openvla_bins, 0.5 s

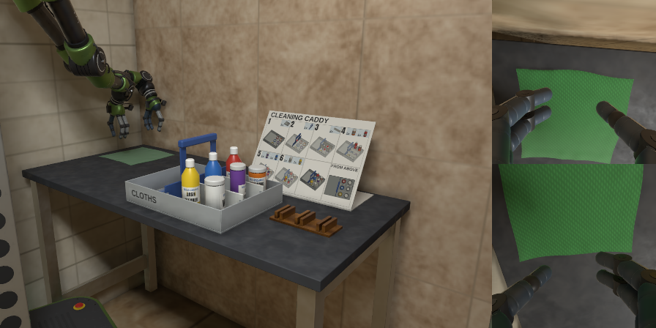R -579 -135 1881, 0 97 26, 78 16 -60, 50, tips 0 -34 146, 12 33 146, -12 33 146. L -449 -179 2037, 0 96 27, 78 17 -60, 50, tips 0 34 146, 12 -33 147, -12 -33 147. Base. Camera 489, 0 -96 -26

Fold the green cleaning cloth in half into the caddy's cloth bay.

128 146 132 128 128 128 102 128 128 128 128 128 128 128 128 128 128 146 133 128 128 128 102 128 128 128 128 128 128 128 128 128 128 128 128
